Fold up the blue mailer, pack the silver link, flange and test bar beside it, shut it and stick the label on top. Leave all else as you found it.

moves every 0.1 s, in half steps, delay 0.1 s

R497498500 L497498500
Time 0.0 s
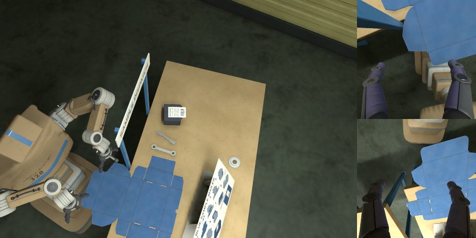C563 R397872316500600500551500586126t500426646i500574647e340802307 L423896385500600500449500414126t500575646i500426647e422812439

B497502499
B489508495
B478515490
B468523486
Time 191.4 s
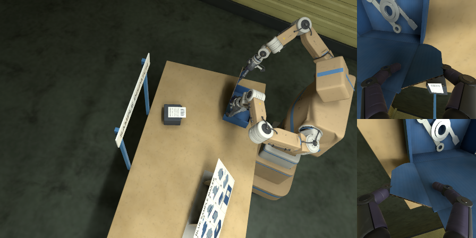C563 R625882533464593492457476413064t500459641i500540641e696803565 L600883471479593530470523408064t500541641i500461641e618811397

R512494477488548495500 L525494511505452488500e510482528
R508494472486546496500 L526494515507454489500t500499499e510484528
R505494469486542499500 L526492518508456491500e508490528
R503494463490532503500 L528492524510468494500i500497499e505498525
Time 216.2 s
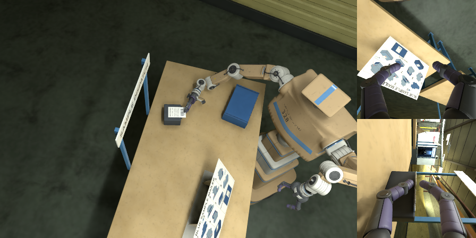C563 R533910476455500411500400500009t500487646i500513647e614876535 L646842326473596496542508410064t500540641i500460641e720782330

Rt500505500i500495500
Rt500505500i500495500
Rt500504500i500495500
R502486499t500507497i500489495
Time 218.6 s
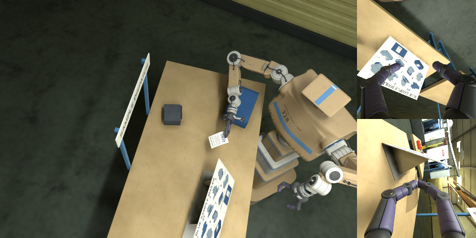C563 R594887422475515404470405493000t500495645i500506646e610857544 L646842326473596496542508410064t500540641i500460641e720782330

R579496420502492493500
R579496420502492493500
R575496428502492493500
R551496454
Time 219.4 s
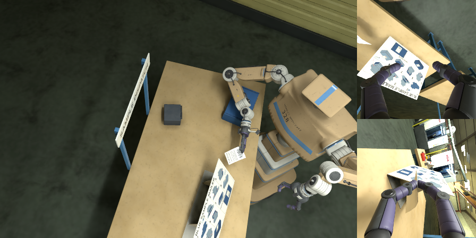C563 R615887401483518403464407489000t500495645i500506646e604868521 L646842326473596496542508410064t500540641i500460641e720782330

hold
R503500503
hold
hold
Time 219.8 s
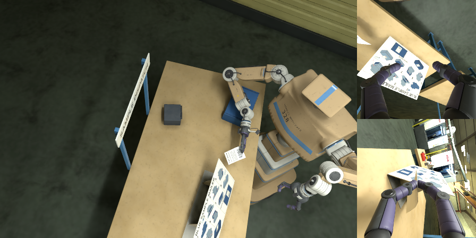C563 R615887401483518403464407489000t500495645i500506646e604868522 L646842326473596496542508410064t500540641i500460641e720782330

hold
B499500496
B495498484
B489496468
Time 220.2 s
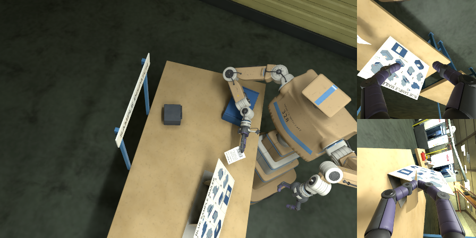C563 R615887402483518403464407489000t500495645i500506646e604868522 L645842326473596497541508409064t500540641i500460641e720782330

R502496506 B483495452
B479494440
B477493434
B476493431
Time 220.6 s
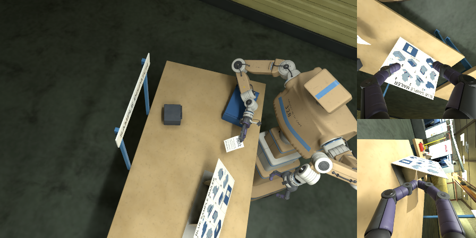C563 R615887421469518407463407495000t500495645i500506646e620868539 L635841342473596500528508404064t500540641i500460641e711782334

B478493435
B482494446
B486495459
B492497477
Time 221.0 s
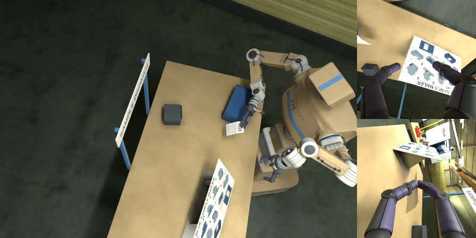C563 R619887444453518414462407501000t500495645i500506646e646868559 L625842362473596505511508401064t500540641i500460641e697782341

B496498488
B496497483
B492493468
B487490453
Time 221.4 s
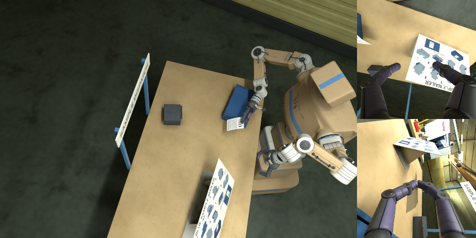C563 R621887450448518416462407503000t500495645i500506646e655868565 L621842368474596507505509400064t500540641i500460641e692782344

B483487441
B481486434
B481486432
B482486435
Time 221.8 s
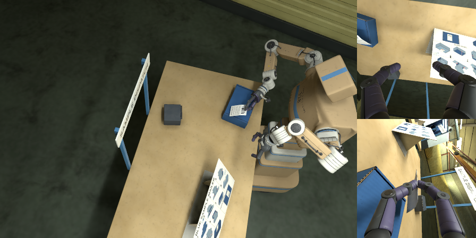C563 R629887474434518427464407510000t500495645i500506646e679868579 L615841393475596511488508401064t500540641i500460641e682782355

B485488443
B489491458
B493494475
hold
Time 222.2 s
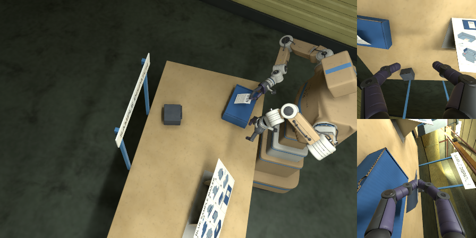C563 R638887492424518437466407515000t500495645i500506646e706868590 L613841414477596514473508404064t500540641i500460641e671782369

hold
hold
hold
hold
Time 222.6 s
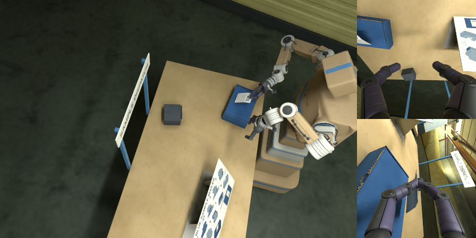C563 R638887493424518438466407515000t500495645i500506646e709868591 L612842415477596515473508404064t500540641i500460641e671782370

hold
hold
R502512499498500494500 L505516543507498496500
R502526496495500491500 L507536583513496491500
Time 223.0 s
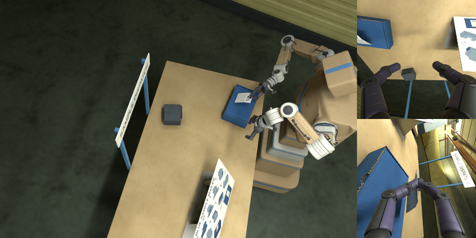C563 R638887493424518438466407515000t500495645i500506646e709868591 L612842415477596515473508404064t500540641i500460641e671782370

R502532496494500487500 L509546603517496489500
R503532497494500487500 L508546606518496487500
R503532497494500487500 L508544606518496487500
R505532496495500488500 L510546607520496486500e454530544
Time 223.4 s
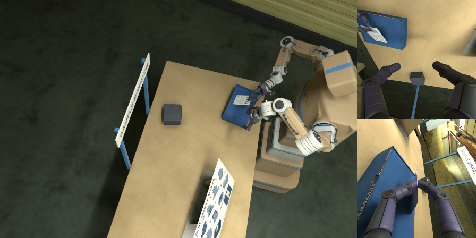C563 R638895492426522437457412519000t500495645i500506646e708870590 L614852437485596525477522405064t500540641i500460641e662787376

R503518497496500493500 L510546604518496487500
L510546602518496487500
L509546603518496487500
L508548606520496486500
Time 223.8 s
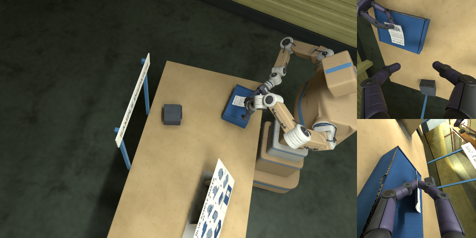C563 R638898491427524436453414521000t500495645i500506646e709871589 L615860456492594534482533407064t500540641i500460641e653793385

L509546603518496487500
R502498499 L509546603518496487500
L508546606517496486500e474550569
L508546606517496486500e480552572
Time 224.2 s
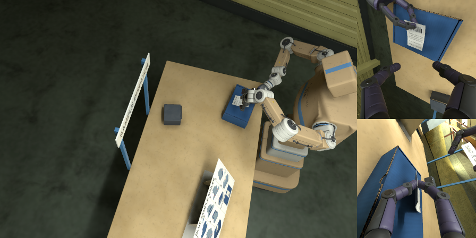C563 R638898491427524436453414521000t500495645i500506646e709871589 L617870478500589545489545411064t500540641i500460641e645803398

L510546604517496486500e484556574
L510546599518496487500
L515554574515498490500
L521560540510498494500
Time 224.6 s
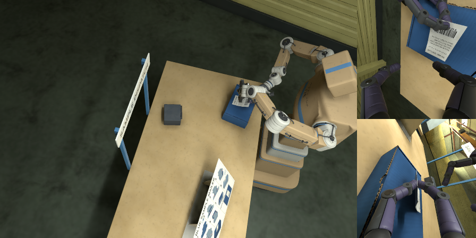C563 R638898491427524436453414521000t500495645i500506646e709871589 L618880500508583554497555416064t500540641i500460641e642813413

L528564508
L529564491
L521540490
L510512494
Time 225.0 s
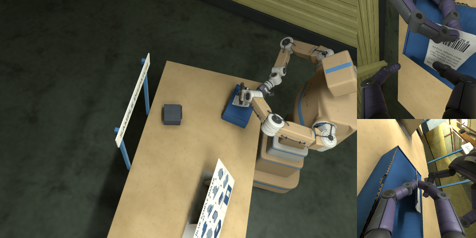C563 R638899491427524436453414521000t500495645i500506646e709871589 L624895505510581558499558419064t500540641i500460641e640824414

hold
hold
L500498497
hold
Rt500513493i500479488 L503500497
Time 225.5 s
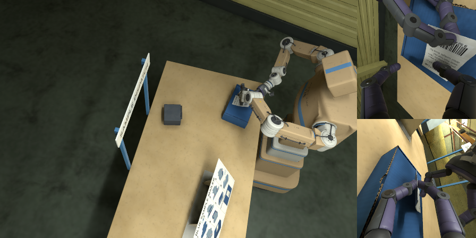C563 R638898491427524436453414521000t500495645i500506646e709871589 L624896505510581558499559419064t500540641i500460641e639825413

Rt500499500i500499500 L506506498
Rt500498500i500502500 L507510496
Rt500496500i500504500 L508510494
Rt500490500i500511500 L508510494
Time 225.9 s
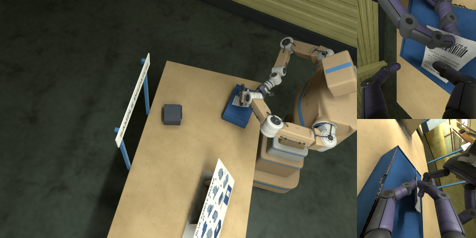C563 R638899491427524436453414521000t500493645i500507646e709871589 L625897504510581558499558419064t500540641i500460641e639826413

Rt500487500i500511500 L509512495
Rt500487501 L507512496
Rt500491501i500504501 L503512497
Rt500494501 L503512497
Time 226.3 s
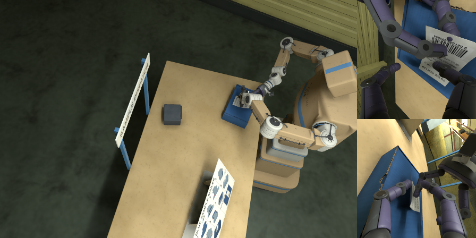C563 R638899491427524436453414521019t500481645i500517646e709871589 L626900504510581558499559419064t500540641i500460641e639828412

L503514497
Rt500501500 L503514497t500503501
Lt500505501
Rt500504500 Lt500507502
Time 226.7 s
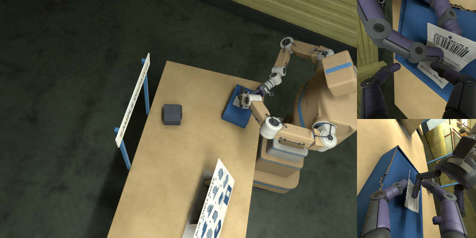C563 R638899491427524436453414521027t500475646i500519647e709871589 L626902504510581558499558419060t500536639i500460641e639829412

Rt500504500 Lt500508502
Rt500504500 Lt500509503
Rt500504500 Lt500510503
Rt500503499 Lt500510503
